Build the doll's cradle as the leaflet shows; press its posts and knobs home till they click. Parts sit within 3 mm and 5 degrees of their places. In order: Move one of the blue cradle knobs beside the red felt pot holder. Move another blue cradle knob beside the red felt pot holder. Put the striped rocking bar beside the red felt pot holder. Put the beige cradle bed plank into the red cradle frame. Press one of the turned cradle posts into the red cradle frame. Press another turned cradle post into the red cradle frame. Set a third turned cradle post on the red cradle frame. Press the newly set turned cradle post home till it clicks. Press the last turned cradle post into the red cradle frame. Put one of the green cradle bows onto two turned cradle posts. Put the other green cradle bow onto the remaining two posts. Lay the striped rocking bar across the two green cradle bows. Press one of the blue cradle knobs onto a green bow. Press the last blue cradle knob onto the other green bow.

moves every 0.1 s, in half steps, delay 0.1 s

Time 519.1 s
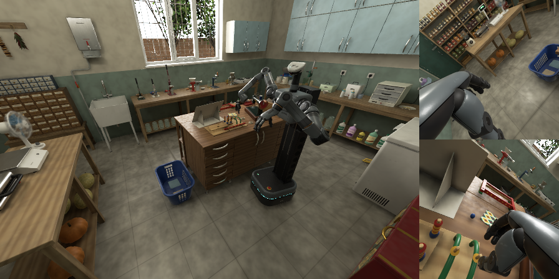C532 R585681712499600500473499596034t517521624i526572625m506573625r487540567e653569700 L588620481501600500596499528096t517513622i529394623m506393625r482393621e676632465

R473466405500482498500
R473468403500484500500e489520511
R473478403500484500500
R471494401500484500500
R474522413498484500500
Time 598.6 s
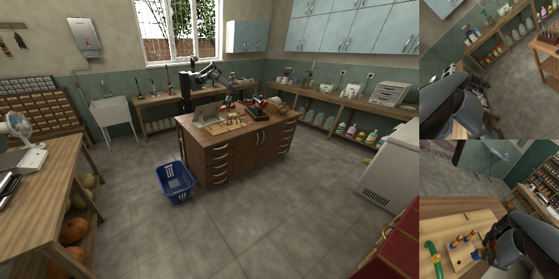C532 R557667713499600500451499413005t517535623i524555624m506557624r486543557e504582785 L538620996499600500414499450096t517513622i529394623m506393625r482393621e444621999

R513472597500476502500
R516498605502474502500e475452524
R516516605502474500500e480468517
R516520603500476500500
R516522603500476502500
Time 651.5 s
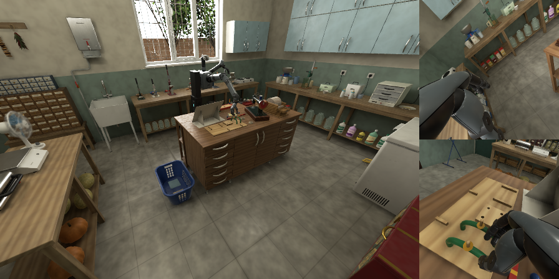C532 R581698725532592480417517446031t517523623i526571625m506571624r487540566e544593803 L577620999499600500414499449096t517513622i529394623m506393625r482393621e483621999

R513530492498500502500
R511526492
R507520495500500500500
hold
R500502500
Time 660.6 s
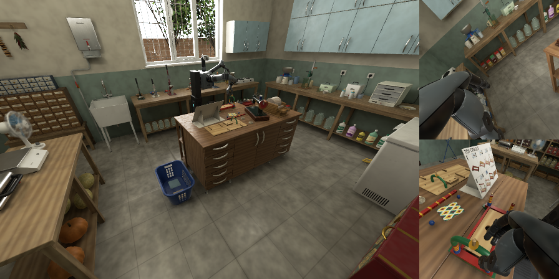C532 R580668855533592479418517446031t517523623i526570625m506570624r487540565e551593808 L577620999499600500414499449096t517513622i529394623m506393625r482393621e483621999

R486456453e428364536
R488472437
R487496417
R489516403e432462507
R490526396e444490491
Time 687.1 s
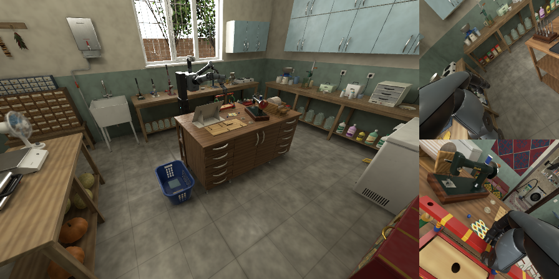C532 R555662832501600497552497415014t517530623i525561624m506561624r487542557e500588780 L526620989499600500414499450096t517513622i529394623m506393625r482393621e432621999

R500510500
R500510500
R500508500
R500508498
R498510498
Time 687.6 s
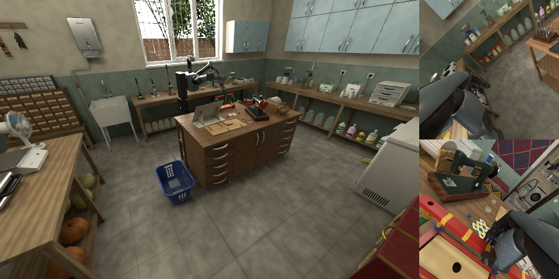C532 R555664832502600497552497415014t517530623i525561624m506561624r487542557e501589780 L526620989499600500414499450096t517513622i529394623m506393625r482393621e432621999

R498510500
R500508500
R502508500
R500510500
R498510500
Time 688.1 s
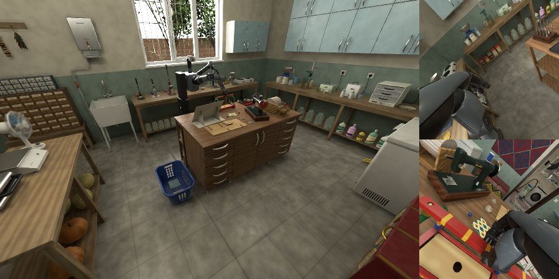C532 R555667832502600497552497415014t517530623i525561624m506561624r487542557e501590780 L526620989499600500414499450096t517513622i529394623m506393625r482393621e432621999

R498508500e505496505
R500508500e504498503
R502506502
hold
hold
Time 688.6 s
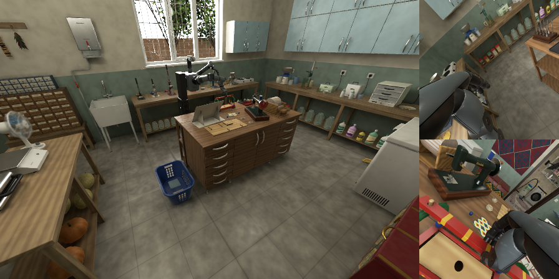C532 R555669832502600497552496415014t517530623i525561624m506561624r487542557e502591781 L526620989499600500414499450096t517513622i529394623m506393625r482393621e432621999

hold
R500502498t501512497i500494498m500493497
Rt500501500i500499500m500499500
Rt500499500i500501500m500501500
R500502500t500499500i500502500m500502500
Rt500499500i500502500m500502500
Rt500498500i500503500m500503500
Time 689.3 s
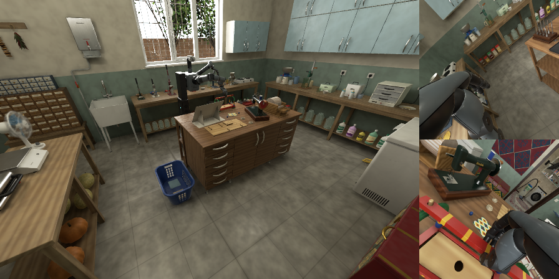C532 R555669832502600497552497415019t517528623i525563625m506563625r487542557e502591781 L526620989499600500414499450096t517513622i529394623m506393625r482393621e432621999

Rt500494500i501506500m500507500r500499504
Rt500495500r500499505
Rt500498500r500499505
Rr500499505
Ri500501500r500499505
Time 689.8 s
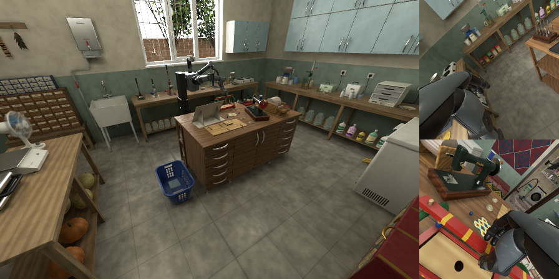C532 R555669832502600497552497415030t517523623i526569625m506570625r487541562e503591781 L526620989499600500414499450096t517513622i529394623m506393625r482393621e432621999

hold
hold
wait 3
R498490500
R498474500
R502452498
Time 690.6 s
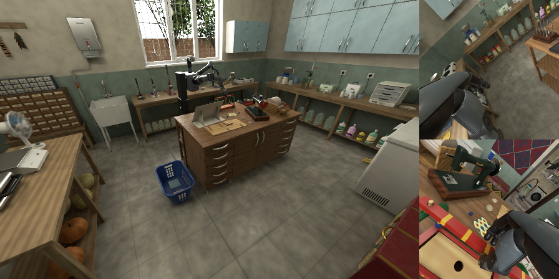C532 R555669832502600497552497415030t517523623i526570625m506570625r487540566e502591781 L526620989499600500414499450096t517513622i529394623m506393625r482393621e432621999

R505432495
R522446481500496500500
R543492462502490500500
R558534448502488502500
R561556443502488502500
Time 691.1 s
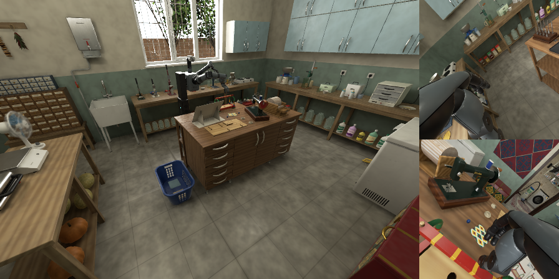C532 R562659826502600498556497417030t517523623i526570625m506570625r487540566e497584779 L526620990500600500414499450096t517513622i529394623m506393625r482393621e432621999

R561566443500488500500
R559568446500488498500
R556568448502488500500
R555568446502488500500
R557568446502488498500
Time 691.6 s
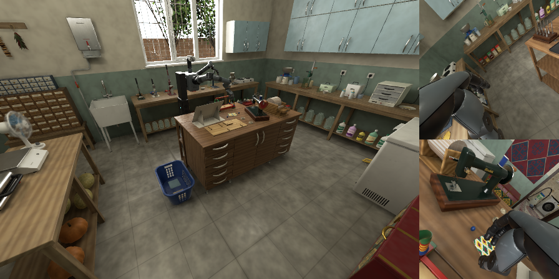C532 R576674813500600499564499423030t517523623i526570625m506570625r487540566e499588779 L526620989499600500414499450096t517513622i529394623m506393625r482393621e432621999

R557568446502488498500
R557568446500488500500
R557568446500488500500
R558566448502488498500
R554564448502488498500
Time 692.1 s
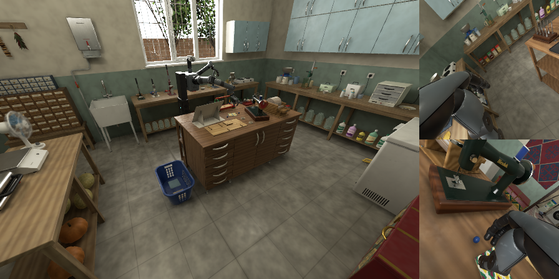C532 R594694798499600500572500431030t517523623i526570625m506570625r487540566e505600780 L526620989499600500414499450096t517513622i529394623m506393625r482393621e432621999

R549560455500490498500
R540552464500492498500
R527546476500494498500
R513538488
R502526498
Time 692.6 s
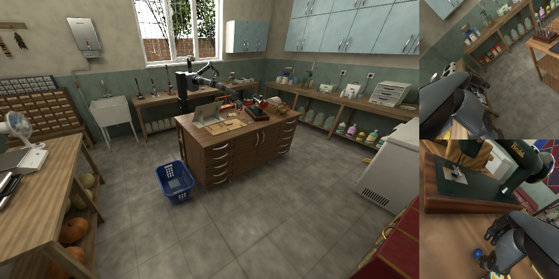C532 R604708788499600500578501437030t517523623i526570625m506570625r487540566e510613784 L526620989499600500414499450096t517513622i529394623m506393625r482393621e432621999

hold
hold
hold
R500518498
R502534498
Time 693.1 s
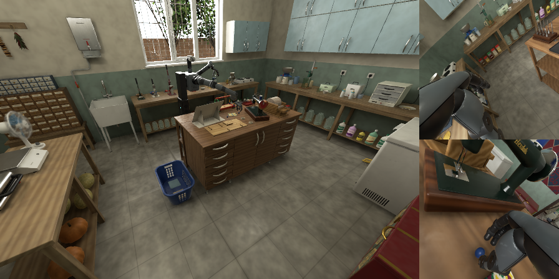C532 R604710788500600500578500437030t517523623i526570625m506570625r487540566e511615785 L526620989499600500414499450096t517513622i529394623m506393625r482393621e432621999

R500538500
R500530500
R500518498
hold
hold
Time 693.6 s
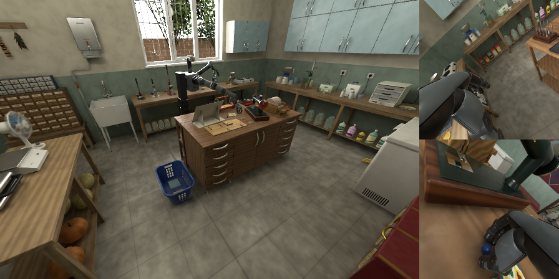C532 R604718788500600500578500437030t517523623i526570625m506570625r487540566e512620787 L526620989499600500414499450096t517513622i529394623m506393625r482393621e432621999

hold
Rt500505500i500495500m500495500
hold
Rt500505500i500495500m500495500
Rt500504500i500495500m500495500
Rt500504500i500495500m500495500
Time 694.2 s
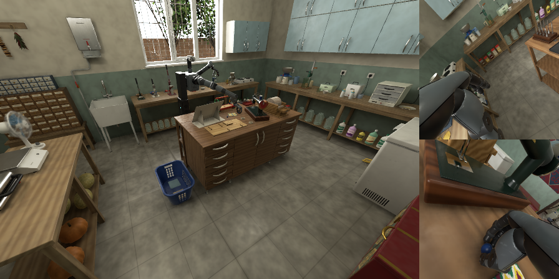C532 R604718788500600500578500437021t517528623i525565625m506565625r487540566e512620787 L526620989499600500414499450096t517513622i529394623m506393625r482393621e432621999

Rt500504500i500495500m500494500
Rt501506499i500497499m500497499
Rt502519494i499491497m500492496r500501498
Rt504532486i499486494m500486492r500500497
Rt504534484i499484493m500484491r500500497
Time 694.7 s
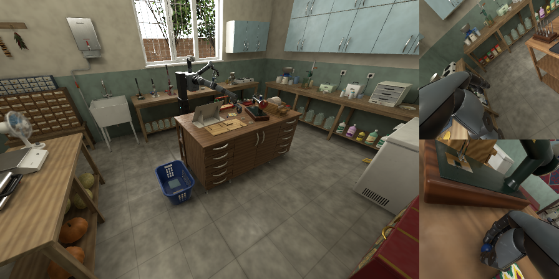C532 R604718788500600500578500437013t517531623i525561625m506561625r487540565e512620787 L526620989499600500414499450096t517513622i529394623m506393625r482393621e432621999

Rt504534484i499482493m500482491r500500497
Rt504533485r500500497
Rr500500497
Rr500500497
hold
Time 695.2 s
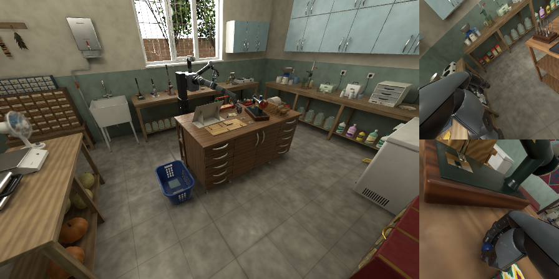C532 R604718788500600500578500437012t516533623i525561624m506561625r487540561e512620787 L526620989499600500414499450096t517513622i529394623m506393625r482393621e432621999

R500490502t505533485r500501497
R500474502
R497454508
R492436519r500501499
R487426538
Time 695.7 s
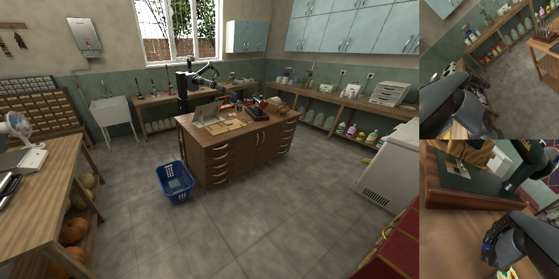C532 R604711789500600500578500437012t516533623i525561624m506561625r487541557e511617786 L526620989499600500414499450096t517513622i529394623m506393625r482393621e432621999

R482428559
R477432572
R478432576
R478432576
R478432574
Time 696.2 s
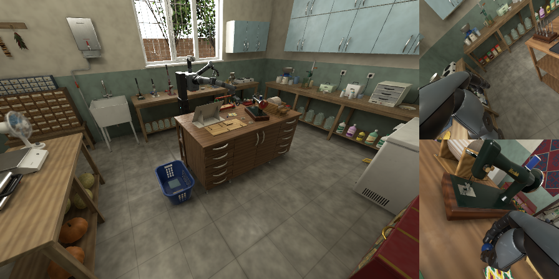C532 R599692806501600500577499437012t516533623i525561624m506561625r487542557e508605783 L526620989499600500414499450096t517513622i529394623m506393625r482393621e432621999

R478432574
R478432574
R480432575
R480432575
R478434576
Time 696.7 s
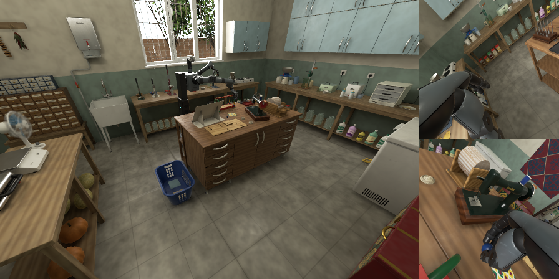C532 R593674825501600500577499437012t516533623i525561624m506561625r487542557e508599783 L526620989499600500414499450096t517513622i529394623m506393625r482393621e432621999

R478434574e516492516
R479434571
R479436569
R482458561
R486488548500498502500
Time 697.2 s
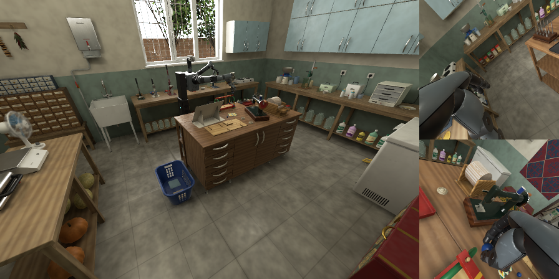C532 R587656844501600500577499437012t516533623i525561624m506561625r487542557e512598787 L526620989499600500414499450096t517513622i529394623m506393625r482393621e432621999

R492514531
R498524514
R500522502
hold
hold
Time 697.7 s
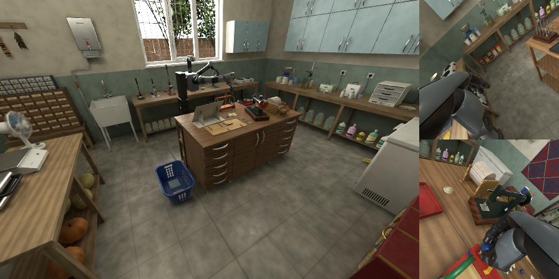C532 R585660850500600500578500437012t516533623i525561624m506561625r487542557e516601791 L526620989499600500414499450096t517513622i529394623m506393625r482393621e432621999

hold
R500502500
R502506498502500502500
R502508498
R500506500
R498506500
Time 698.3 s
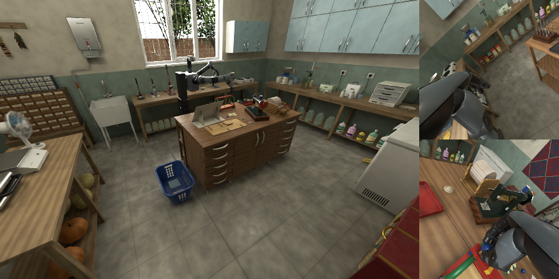C532 R585661850499600501578501437012t516533623i525561624m506561625r487542557e516601790 L526620989499600500414499450096t517513622i529394623m506393625r482393621e432621999

R498508500
R500508500
R500508500
R500510500
R500510500
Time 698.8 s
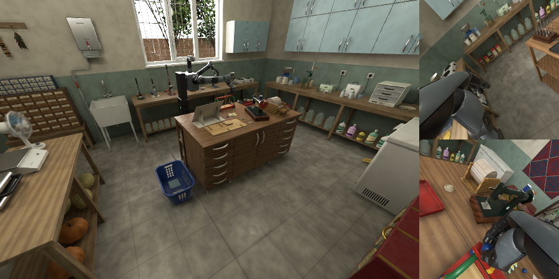C532 R585663850499600501578501437012t516533623i525561624m506561625r487542557e516602791 L526620989499600500414499450096t517513622i529394623m506393625r482393621e432621999

R500508500
R500508500
R500508500
R500510500
R500514500
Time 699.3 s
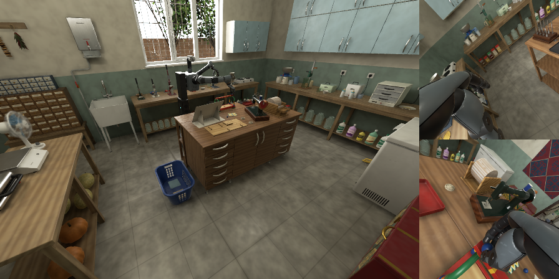C532 R585665850499600501578501437012t516533623i525561624m506561625r487542557e516602791 L526620989499600500414499450096t517513622i529394623m506393625r482393621e432621999

R500518500
R500520498
R500524498
R500526500
R500528500
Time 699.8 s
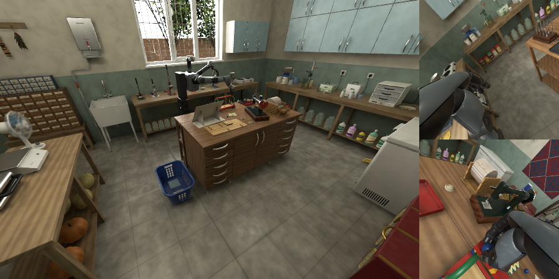C532 R585665850500600501578500437012t516533623i525561624m506561624r487542557e516603791 L525620989500600500414500450096t517513622i529394623m506393625r482393621e432621999

R502502500500500502500
hold
hold
hold
R498504498
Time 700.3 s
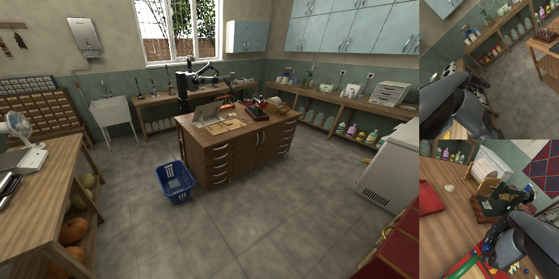C532 R586665850500600501578501437012t516532623i525561624m506561624r487542557e516603791 L526620989499600500414499450096t517513622i529394623m506393625r482393621e432621999

hold
hold
R500504500t504526489i499487495m500487494r500501500
Rt501509498i500495499m500495499r500501500
Rt500499500i500501500m500501500r500499500
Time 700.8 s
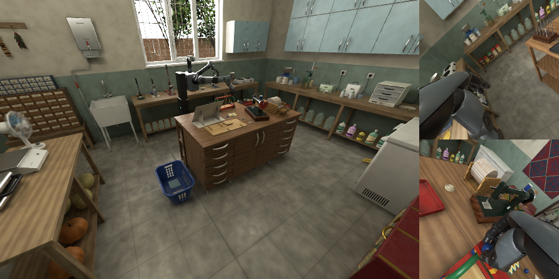C532 R585665850500600501578501437012t516532623i525561624m506561624r486543557e516603791 L526620989499600500414499450096t517513622i529394623m506393625r482393621e432621999

Rt500499500i500501500r500499500
Rt500499500i500502500m500502500
Rt500499500i500502500m500502500
Rt500495500i501506500m500505500r500500502
Rt501492500i501506500m500507500r500499505
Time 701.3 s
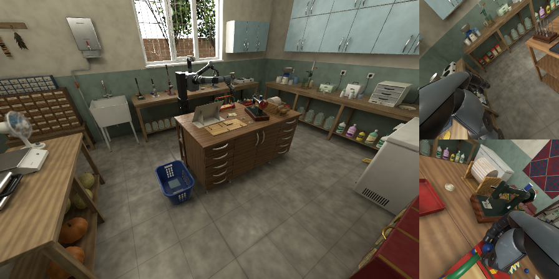C532 R585666850500600501578501437019t516529624i525564625m506564625r487542557e516603791 L526620989499600500414499450096t517513622i529394623m506393625r482393621e432621999

Rt501495500m500505500r500498506
Ri500502500r500499506
Ri500501500r500500505
hold
Rr500500502
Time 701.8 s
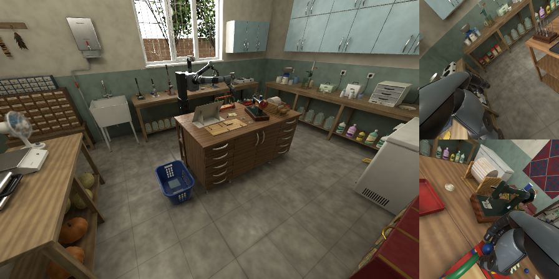C532 R585666850500600501578501437030t517523624i526570625m506570625r487540565e516603791 L526620989499600500414499450096t517513622i529394623m506393625r482393621e432621999

hold
R498496500
R498482500
R499464496500502500500
R496448482500506500500
R489448465500510500500
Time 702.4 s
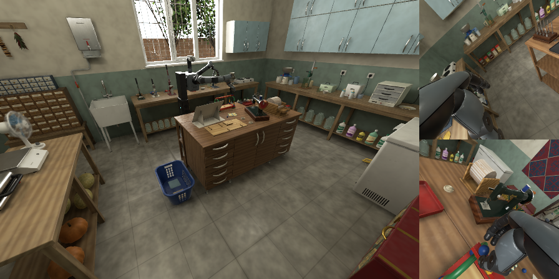C532 R585660849500600501577501436030t517523624i526570625m506570625r487540566e516601790 L526620989499600500414499450096t517513622i529394623m506393625r482393621e432621999

R480482440498518500500
R473524419498524502500
R472546409500528502500
R474548409500530500500
R472548409500528500500
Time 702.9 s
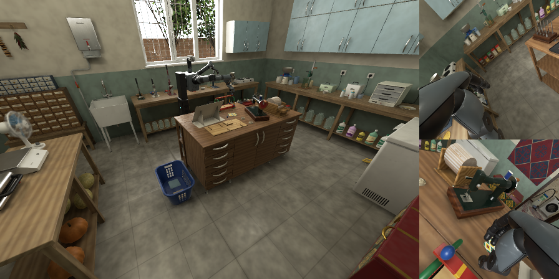C532 R580662830500600501563501422030t517523624i526570625m506570625r487540566e507594783 L526620989499600500414499450096t517513622i529394623m506393625r482393621e432621999

R472546411500528500500
R470546409500528500500
R472546411498528500500
R472548409498528502500
R474548409500528502500
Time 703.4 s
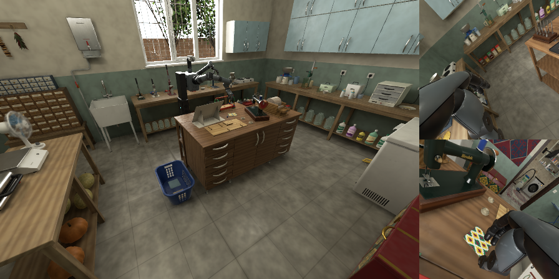C532 R572675806500600501541501409030t517523624i526570625m506570625r487540566e499588779 L526620989499600500414499450096t517513622i529394623m506393625r482393621e432621999

R474546409500528500500
R472546411500528500500
R472546409498528500500
R472546409498528500500
R472546409500528500500
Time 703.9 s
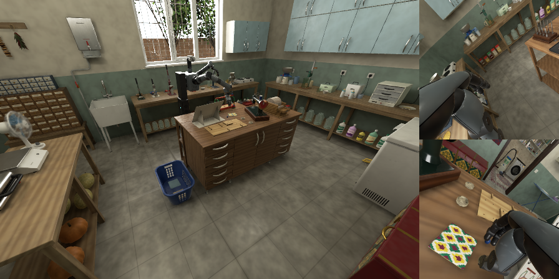C532 R565688780499600500515500401030t517523624i526570625m506570625r487540566e496586778 L526620989499600500414499450096t517513622i529394623m506393625r482393621e432621999

R472548409500528500500
R474548413500528498500
R477548420498524498500
R482550440498518500500
R487554463500512500500
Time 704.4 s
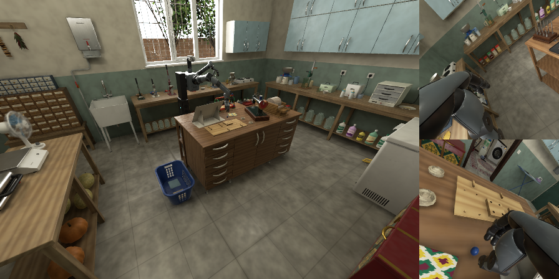C532 R559701758500600500491500400030t517523624i526570625m506570625r487540566e497590777 L526620989499600500414499450096t517513622i529394623m506393625r482393621e432621999

R494546485
R497534496
R500518500
hold
hold
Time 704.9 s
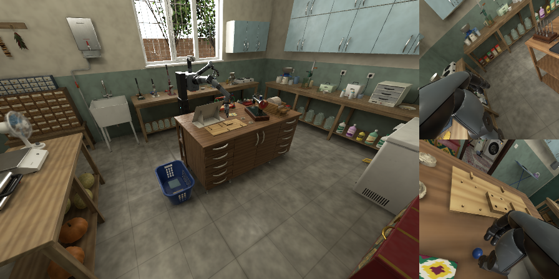C532 R558710754500600500488500401030t517523624i526570625m506570625r487540566e499598777 L526620989499600500414499450096t517513622i529394623m506393625r482393621e432621999

hold
R504508503
R509518505
R506526503
R502528500
R500524500
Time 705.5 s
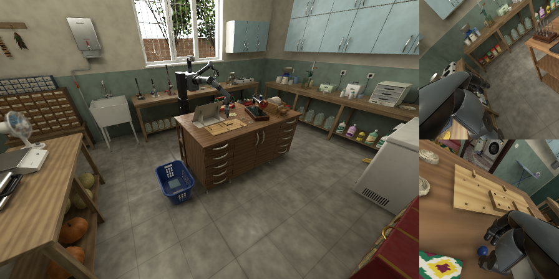C532 R559714755500600500488500401030t517523624i526570625m506570625r487540566e501601777 L526620989499600500414499450096t517513622i529394623m506393625r482393621e432621999

R500518500
R500510500
hold
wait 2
Rt500505500i500495500m500495500
hold
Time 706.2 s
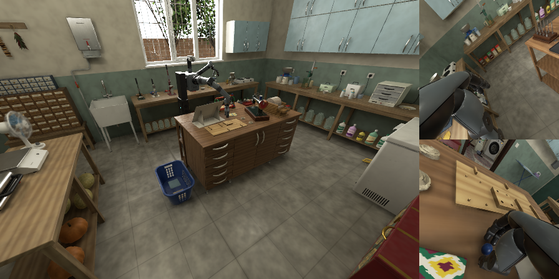C532 R559718755500600500488500401030t517523624i526570625m506570625r487540566e502604777 L526620989499600500414499450096t517513622i529394623m506393625r482393621e432621999

Rt500505500i500495500m500495500
Rt500504500i500495500m500495500
Rt500504500i500495500m500495500
Rt500504500i499495500m500494500
Rt500506499i500497499m500497499
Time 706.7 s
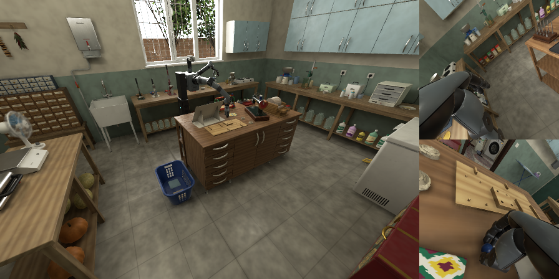C532 R559718755500600500488500401018t517529624i525563625m506563625r487540566e502604777 L526620989499600500414499450096t517513622i529394623m506393625r482393621e432621999

Rt502519493i499491496m500492495r500500498
Rt504532486i499485494m500486492r500500497
Rt504534484i499484493m500484491
Ri499483493m500483492r500500497
Rt503531486r500500497
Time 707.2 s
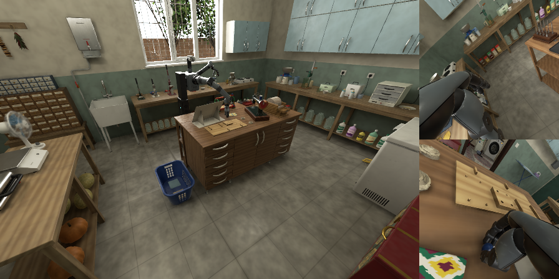C532 R559718755500600500488500401012t517533623i525561624m506561624r487540564e502604777 L526620989499600500414499450096t517513622i529394623m506393625r482393621e432621999

hold
Rr500500497
hold
R498490500
R498474502r500501498
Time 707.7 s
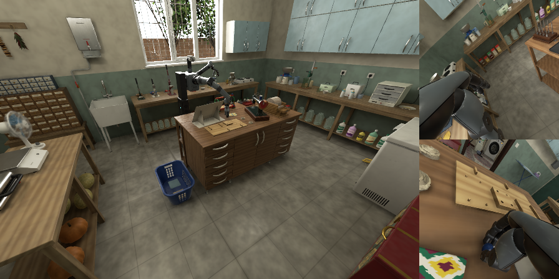C532 R559718755500600500488500401012t517533623i525560624m506562624r487540559e502604777 L526620989499600500414499450096t517513622i529394623m506393625r482393621e432621999

R492458515500502500500
R481446537500506500500
R469438555500508500500m500482491r500501499
R464432563500508500500
R463432568500508502500
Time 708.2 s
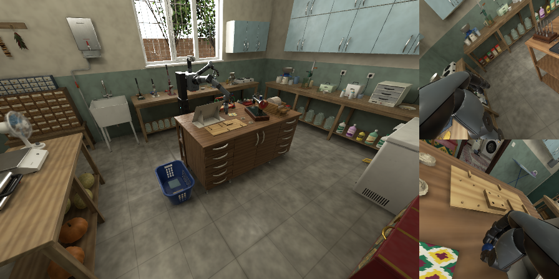C532 R555706762500600500484500401012t517533623i525560624m506562624r487542557e498594777 L526620989499600500414499450096t517513622i529394623m506393625r482393621e432621999

R463432570500508502500
R463430570500508502500
R463430568500510502500
R463430568502510502500
R463432568502508502500e470468502
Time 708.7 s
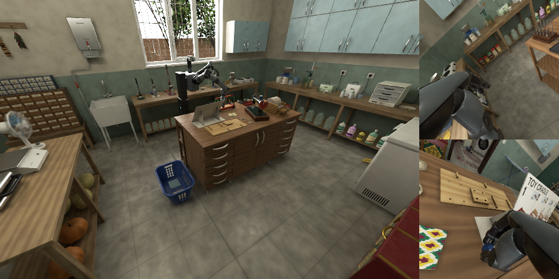C532 R545688780500600499477499403012t517533623i525560624m506561624r487542557e491579778 L526620989499600500414499450096t517513622i529394623m506393625r482393621e432621999

R463432568500508502500e472474502
R465432569500510502500
R463432570502510502500
R463432570502508502500
R465432567500508502500
